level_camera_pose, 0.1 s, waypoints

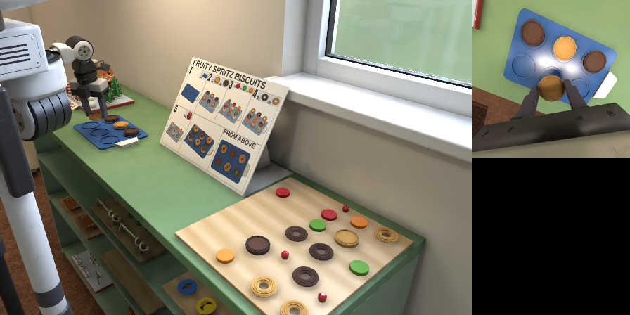R -469 479 1235, 3 99 14, 97 1 -24, 50. Camera 560, 0 46 89, 100 0 0
R383620559503599514597501476050

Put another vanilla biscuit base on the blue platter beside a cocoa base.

R371622571502599516598501481047
